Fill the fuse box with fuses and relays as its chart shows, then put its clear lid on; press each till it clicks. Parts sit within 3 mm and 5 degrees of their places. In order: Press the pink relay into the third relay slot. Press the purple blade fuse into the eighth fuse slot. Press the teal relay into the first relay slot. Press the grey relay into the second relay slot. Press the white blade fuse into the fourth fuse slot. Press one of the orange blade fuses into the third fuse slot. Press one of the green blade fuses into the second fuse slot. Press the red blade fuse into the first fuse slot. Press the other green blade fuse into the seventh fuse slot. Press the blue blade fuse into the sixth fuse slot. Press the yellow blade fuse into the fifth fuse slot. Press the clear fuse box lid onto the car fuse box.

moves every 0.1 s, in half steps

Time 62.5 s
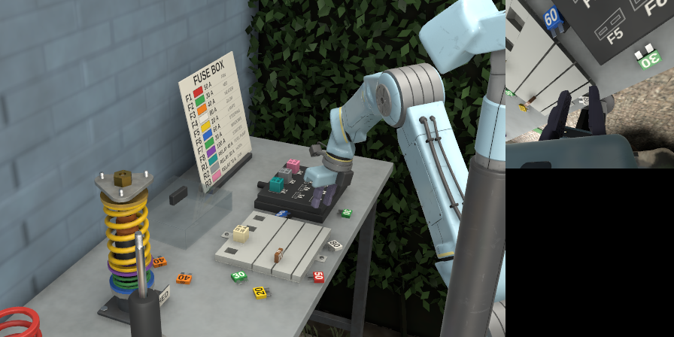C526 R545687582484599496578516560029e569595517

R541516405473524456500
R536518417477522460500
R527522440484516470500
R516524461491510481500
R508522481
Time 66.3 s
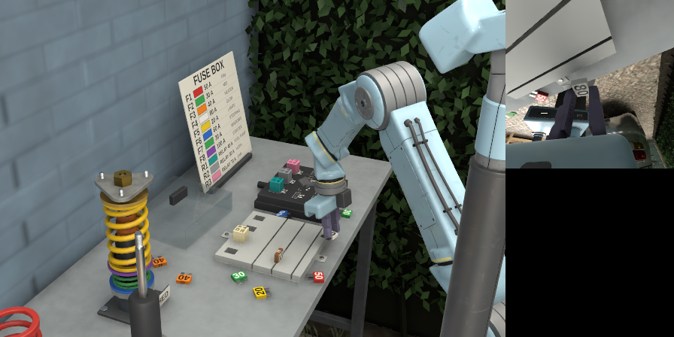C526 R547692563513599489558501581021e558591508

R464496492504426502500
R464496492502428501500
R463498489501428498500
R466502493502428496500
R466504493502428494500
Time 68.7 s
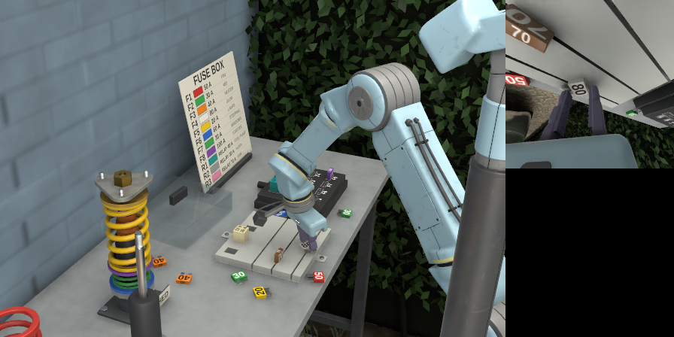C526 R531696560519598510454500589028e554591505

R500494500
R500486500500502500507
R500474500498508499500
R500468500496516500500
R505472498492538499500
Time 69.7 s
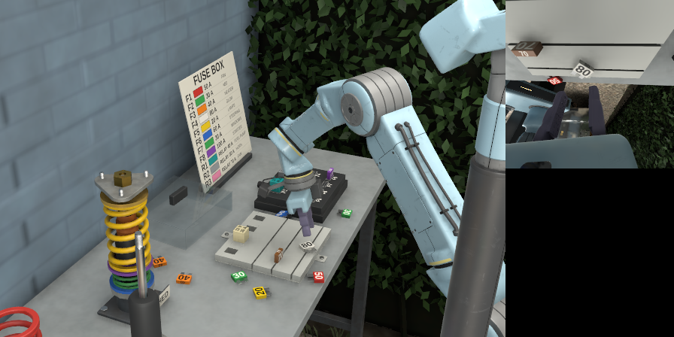C526 R533687559524595479530513594035e552594507

R505498498488568478500
R508498497488566476500
R508498497490566472500e487534527
R507500499489564469500
R507508499490552472500
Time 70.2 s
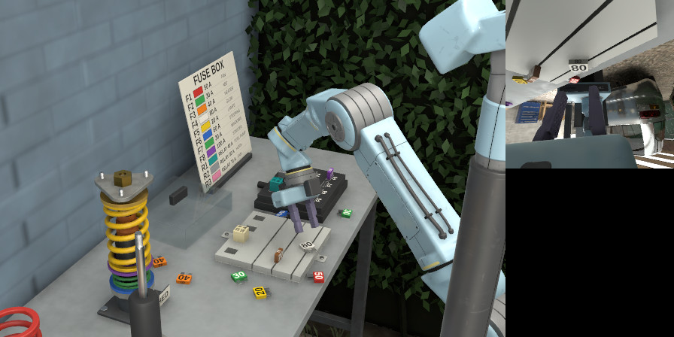C526 R535687559526585454582506557035e547604514

R505512498494538478500
R503512499496520488500
R500510500
R500506500
hold
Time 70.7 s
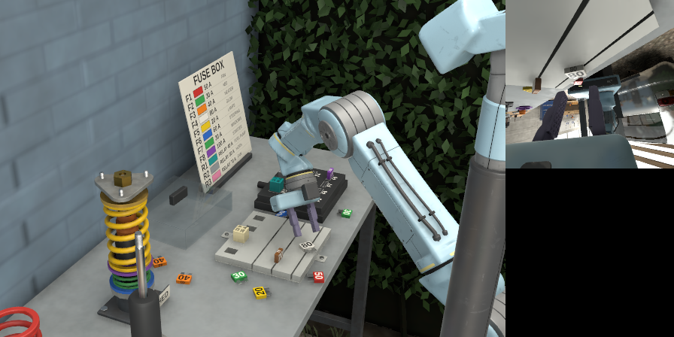C526 R535689558526582449589500545035e544608517

hold
R500506500500500500500
R500512500
R498520499500502500500
R499526497
R500526500
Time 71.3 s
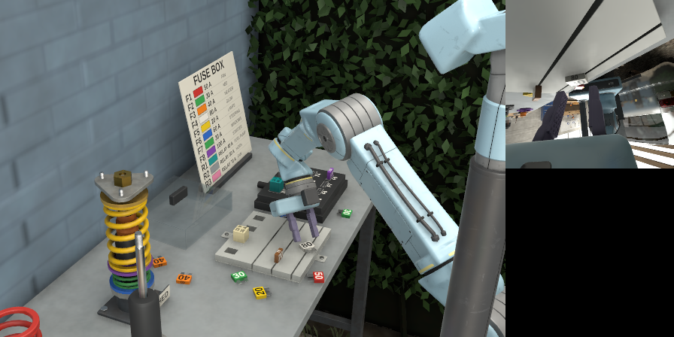C526 R535694558526582449589500545035e543610518

R500520500
R500514500
R500510500
hold
hold
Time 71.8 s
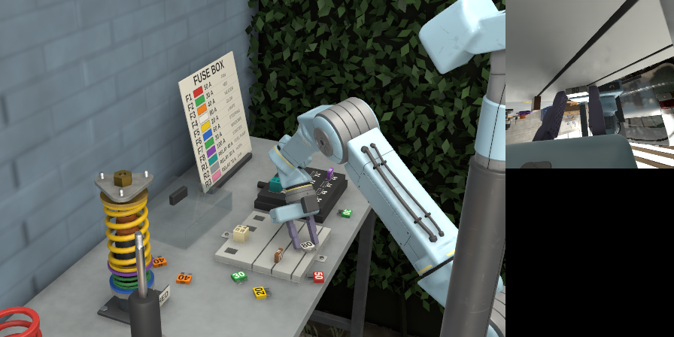C526 R535697558526582448589500545035e543612519

R500500500500500500465
hold
hold
hold
hold
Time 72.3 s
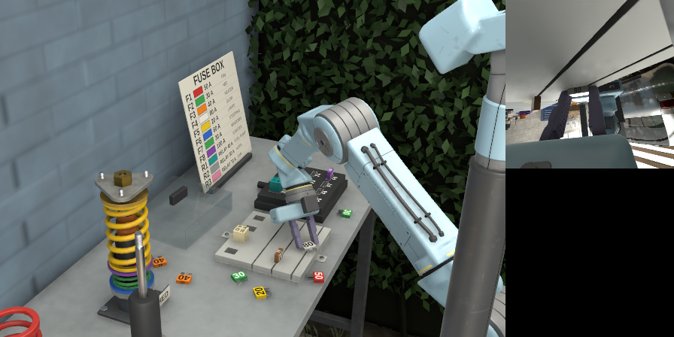C526 R535697558526582448589500545028e543612519

hold
hold
hold
R500494500
R499486502502500501500
R500476511504500506500
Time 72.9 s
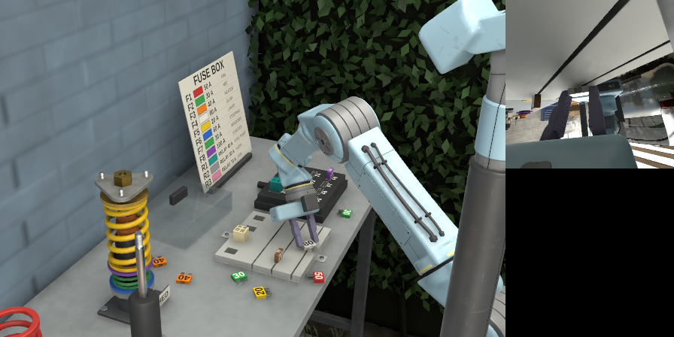C526 R535696558525582449589500545028e543611518

R502468527507498516500
R508468555513492531500
R510472582519488542500
R510476597527488550500
R510482603531486552500
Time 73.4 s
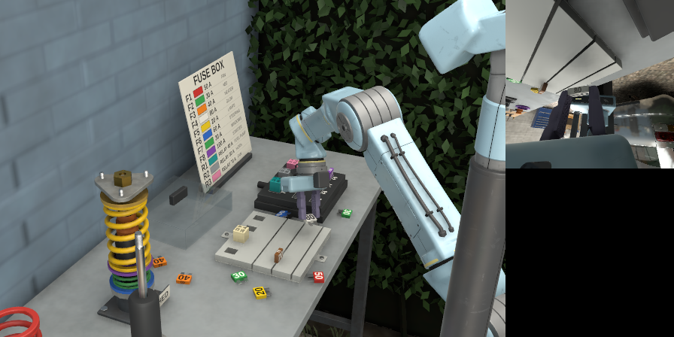C526 R537688575501593463582520553028e555607523

R511484604535484551500
R511488606538484550500
R511488606541484547500
R511490606544484546500e575518537
R511490606546486545500
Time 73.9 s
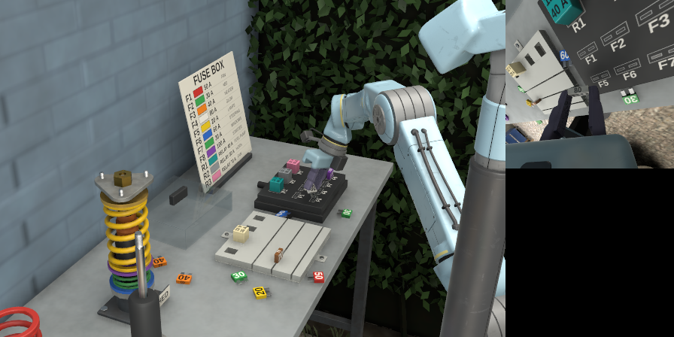C526 R539684604461592493560531574028e573610532

R512490607548486541500
R511492606551488538500
R511494604550490536500
R513494596548492530500
R512500583543494526500
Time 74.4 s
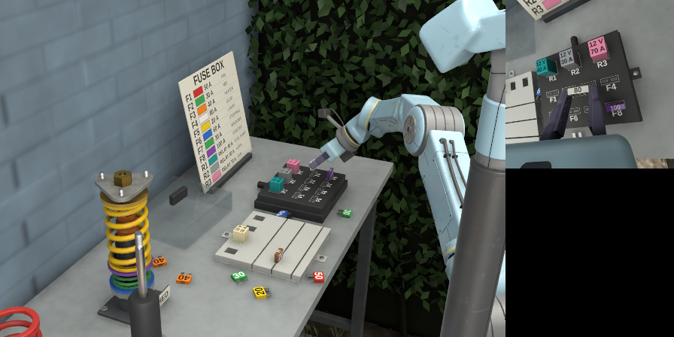C526 R542682632432569524542511590028e590624543

R509508558531498519500
R504518532520500510500
R501518513
R500514504
hold
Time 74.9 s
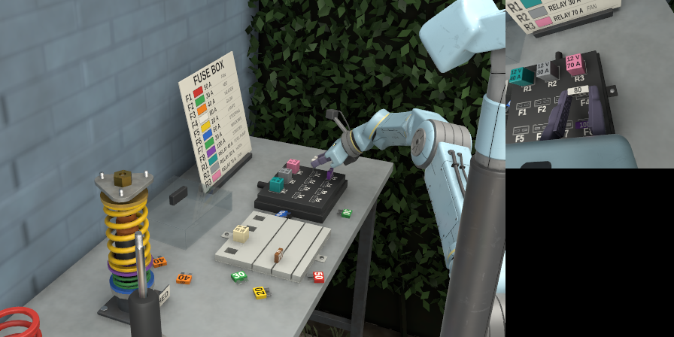C526 R544685641426558533541500591028e595633546

R498502499
hold
hold
R498504499
R499508497500498500500
R499510497
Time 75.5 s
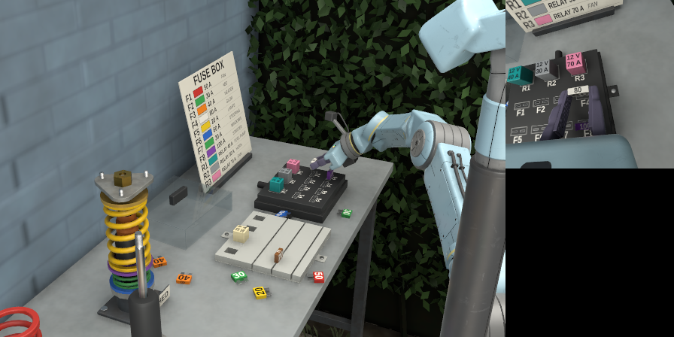C526 R543686640425558533540500592028e595633547

R500508500
R500510500
R500512500
R500512500
R500512500
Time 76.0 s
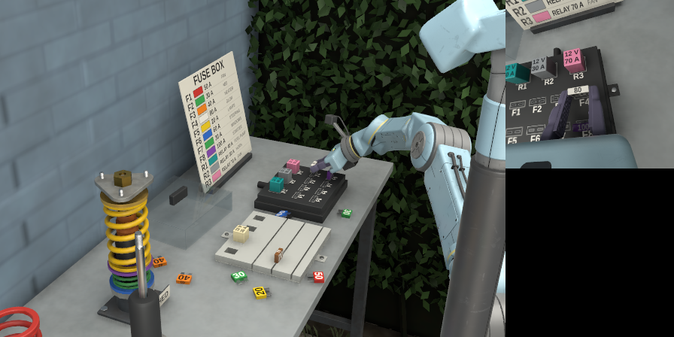C526 R543688640425558533540500592028e595634547

R500514500
R500518500
hold
hold
hold
R500518500
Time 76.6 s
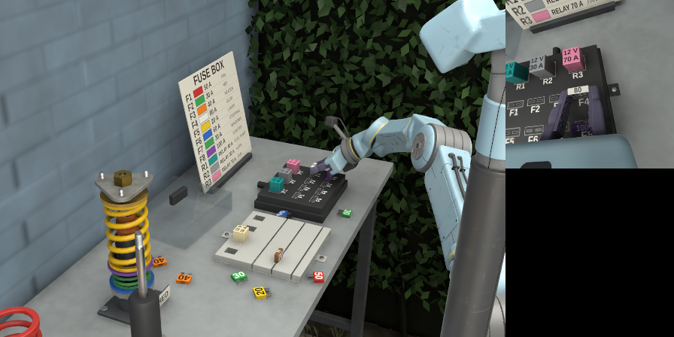C526 R543689640425557533540500592028e595635547

R500524500
R500532500
R500536500
R500542500
R500548500
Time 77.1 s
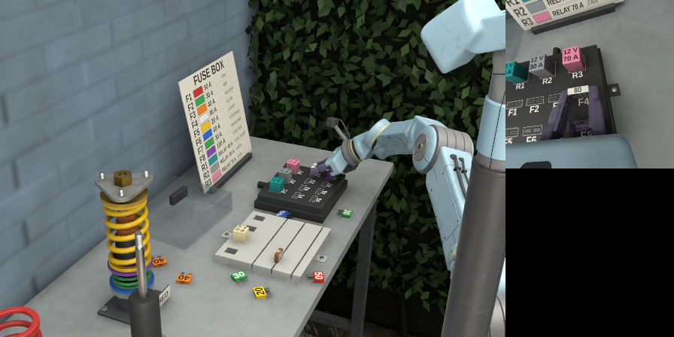C526 R543690640423555533540500592028e596636548

hold
hold
R500520500
R500504500496500494510
R500500500498500495507
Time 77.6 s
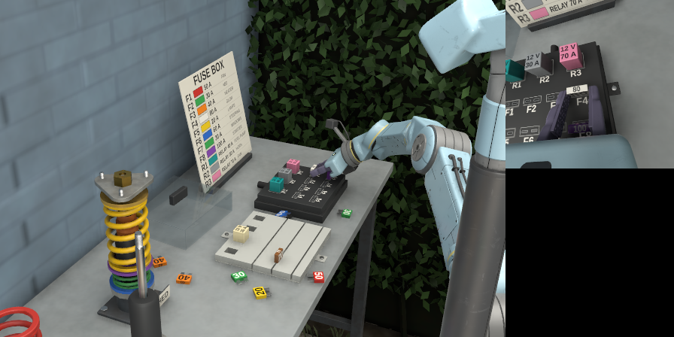C526 R543691640425557532540501592036e596636548

R498496499
hold
hold
R499498502
R501500503
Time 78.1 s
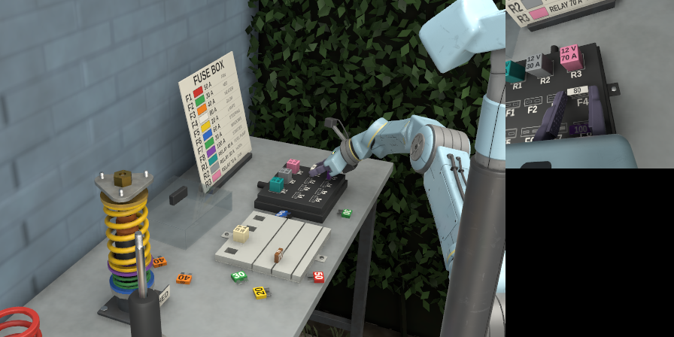C526 R543690641425558533540500592035e595636548

R503502503
hold
R500500500
hold
hold
R505498498
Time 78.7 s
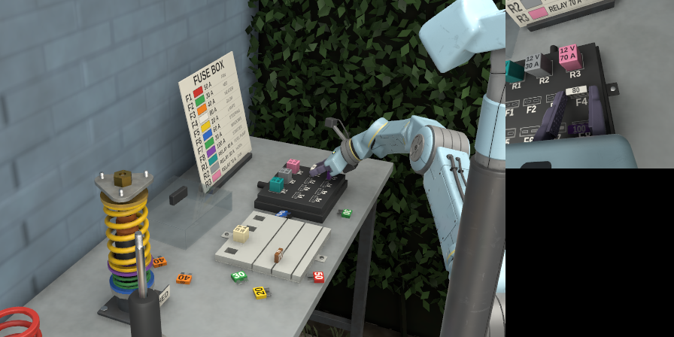C526 R544690641425558533540500592035e595636548

R511496494
R517486490
R514476482501496498503
R487466462502486490500
R454464442505476483500
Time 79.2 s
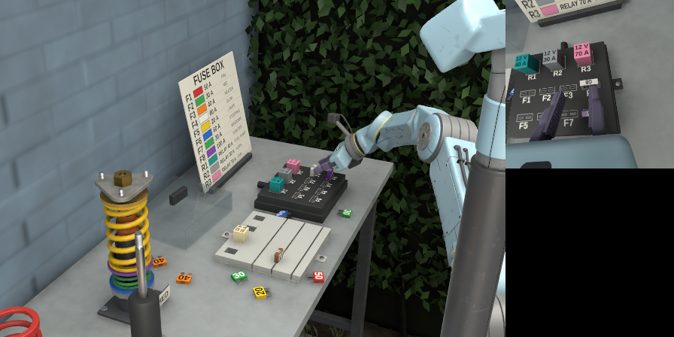C526 R544684634426561528533497594038e597628545

R433470425507468477500
R430478417506464474500
R425484413506460474500
R424488411505458476500e456458471
R426494411505458478500
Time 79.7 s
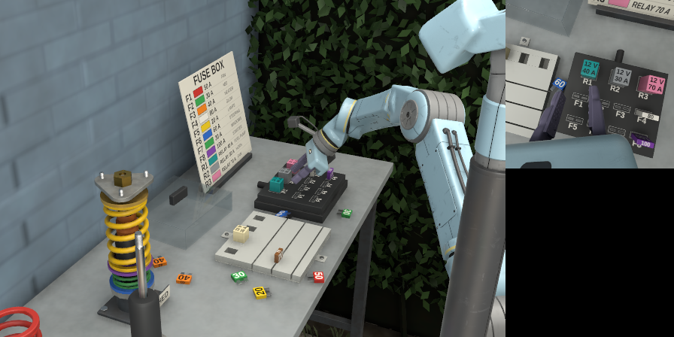C526 R524679611435576508496486599038e585613536

R424496411504458480500
R423498412503456482500
R425498413501454483500
R426500411500454485500
R426502411498456488500
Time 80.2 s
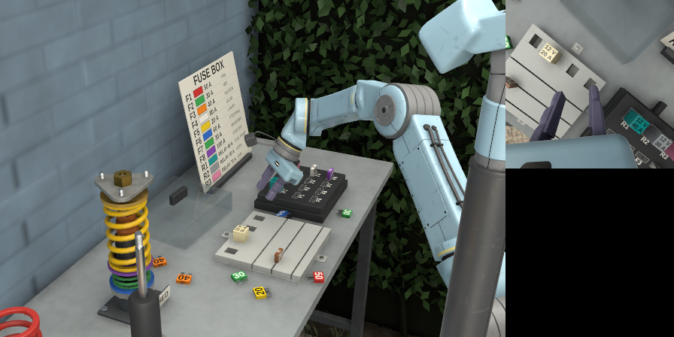C526 R504679586450585485453488588038e571607529

R427504414497454490500
R425506413497454490500
R426508411497454492500
R426508411494454493500
R429512415493454495500
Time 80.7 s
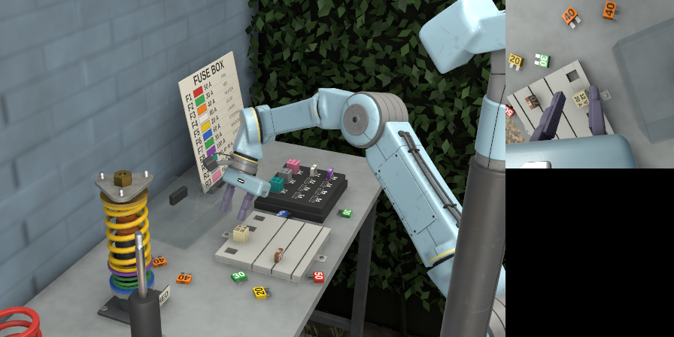C526 R484681562468587463420496560038e556610525

R427514414493454497500
R428518412490454498500
R430524417489456500500
R439530427488462502500
R449534440491468501500
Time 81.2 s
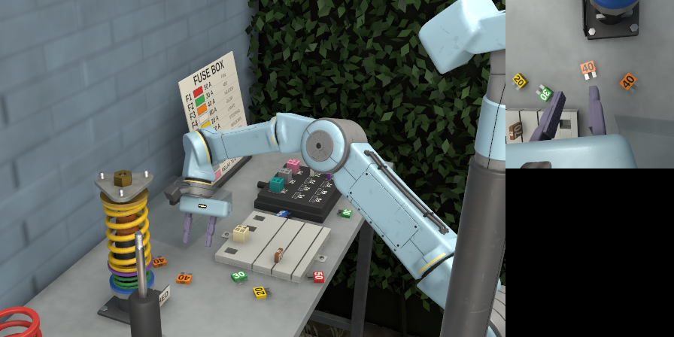C526 R466687539487583446403500523038e538621522

R467534460493478501500
R481532477496488500500e484532502
R495524491
R499516497
R500508500
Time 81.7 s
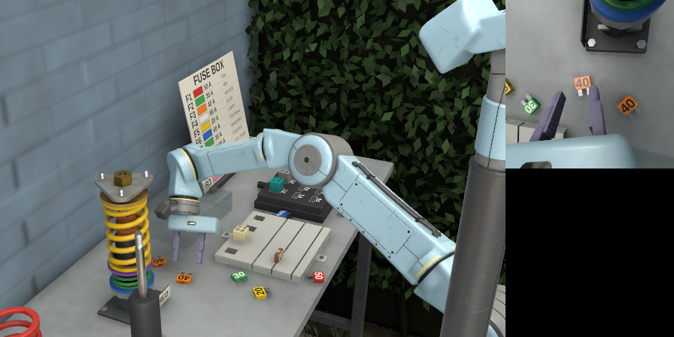C526 R462694535492582443401500515038e533629522

hold
hold
hold
R499504497
R496508494
R495518491500502500500
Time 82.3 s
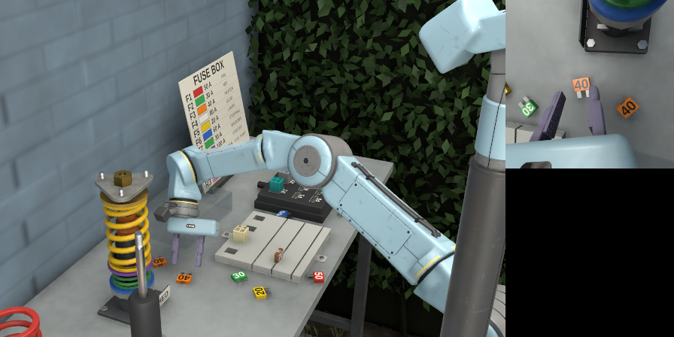C526 R462695534492582443401500515038e532629522

R496524490
R497524492499502502500
R497522492
R499516497
R499510497
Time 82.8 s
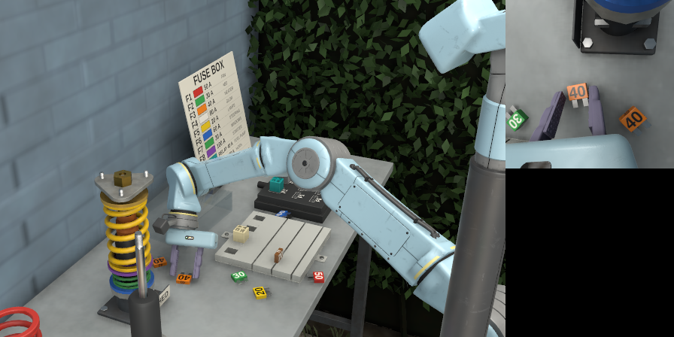C526 R461701532490582443401500517038e532631522

R501504498
R503500499
hold
hold
R500500500501500498462
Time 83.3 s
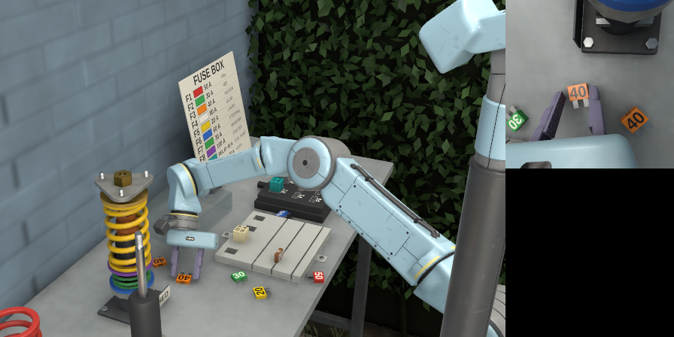C526 R461701532490582443401500517038e532631522

hold
R500500500500500500500
hold
hold
hold
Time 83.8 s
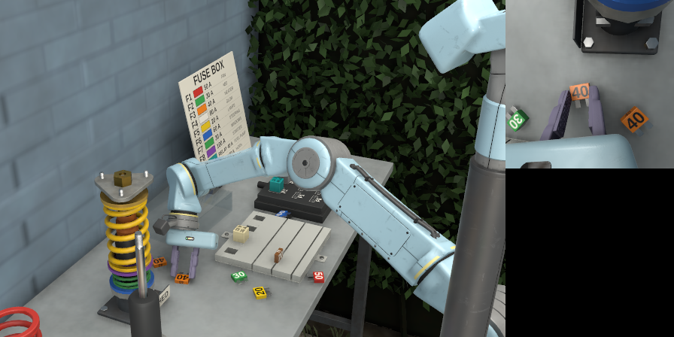C526 R461701532491582443401500517028e532631522

hold
hold
R500496500
R502488501
R511476505500504500500
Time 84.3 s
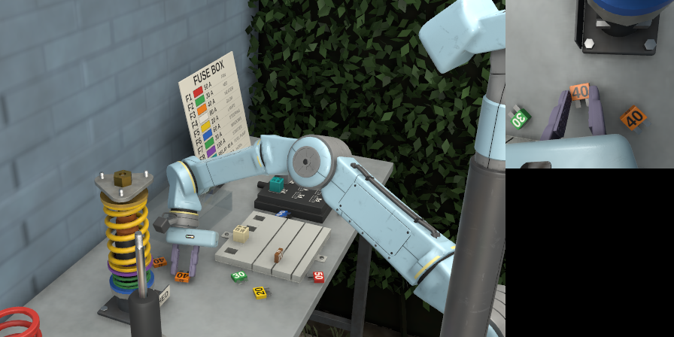C526 R462699532490582443401500517028e532630522

R523470512500510500500
R549468529502522501500
R572474540503534499500
R590478550501542498500
R592486551500542500500
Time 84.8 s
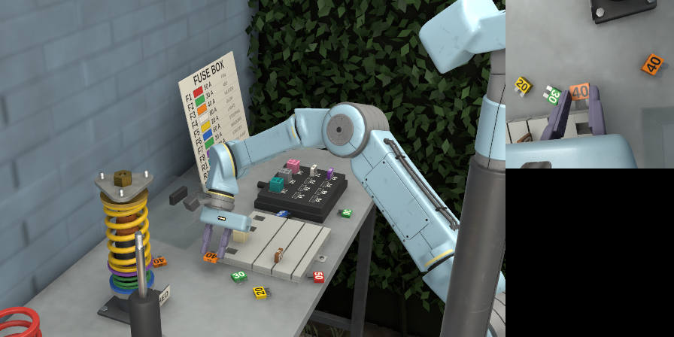C526 R479693542475583449410500544028e548615524

R586494548499538502500
R570502540497532501500e565474511
R546516525498522499500
R523522514500510500500
R507520505500504500500
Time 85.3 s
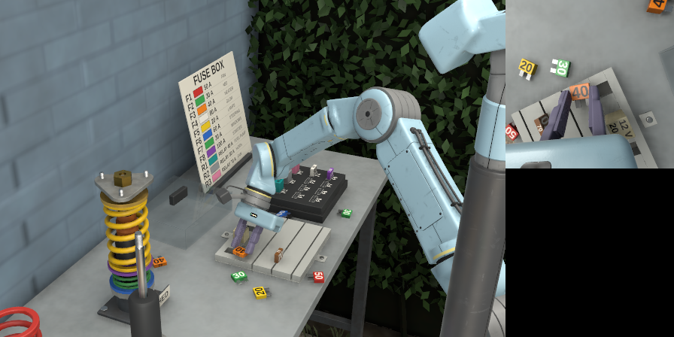C526 R493695550464582455422500562028e562608527

R504514502
hold
R500502500
R500502500
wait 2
R500500500500500500510
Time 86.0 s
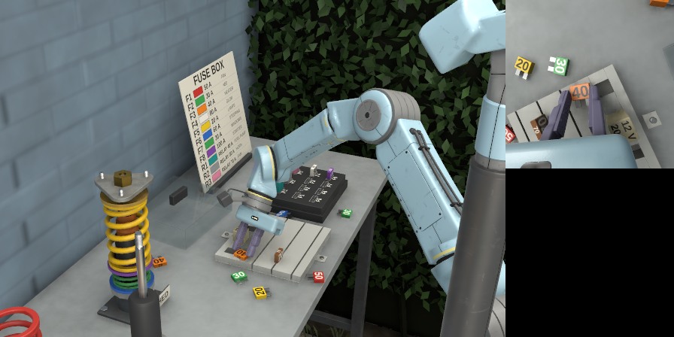C526 R493697550464582455422500563028e562609528

R500498500500500500507
R497498503
R496498505
hold
hold
hold
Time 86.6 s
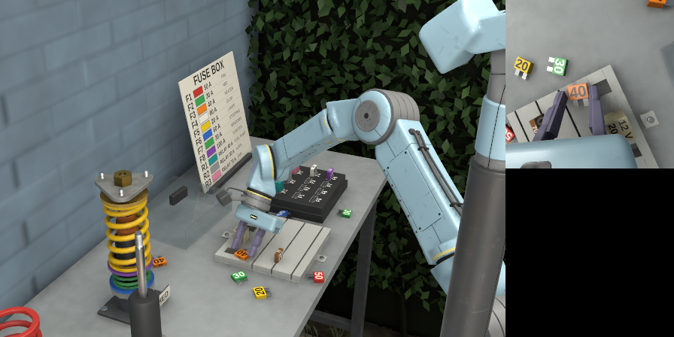C526 R493696551464582455422500563035e561610528

hold
hold
R500500500506500496500
R500498500513500490500
R499496497521500480500
R498498499531500472500
